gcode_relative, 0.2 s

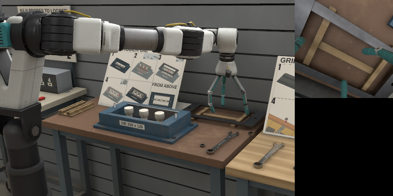R 677 -454 895, 1 6 -100, 12 99 6, 122, tips 0 -99 198, 45 26 200, -45 26 200. Base. Camera -872 -963 1467, 83 47 -30, 47 -88 -6

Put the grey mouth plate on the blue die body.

G91 G1 X0.2 Y0.7 Z-15.5 A0.0 B0.0 C0.0 S122.1
